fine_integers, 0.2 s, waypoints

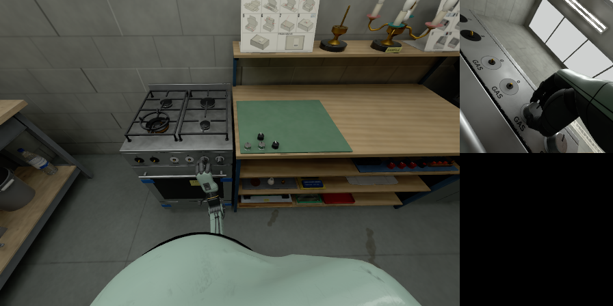R 637 -176 800, 89 -46 1, 16 33 93, 24, tips 20 34 148, 31 78 150, 7 76 149, -13 52 68. Base. Head -29 50. Camera 99 -38 1531, 56 -31 -77, -48 -88 0
63726,-17628,79971,11758,10640,5647,2430,1958,3380,14799,3058,7822,14974,703,7616,14912,-1335,5206,6774,0,0,0,-5054,8743

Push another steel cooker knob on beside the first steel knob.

63426,-17464,80063,11739,10634,5638,968,2058,4480,14499,3008,7273,14874,703,7116,14712,-1334,5214,6777,-13,0,2,-5048,8743
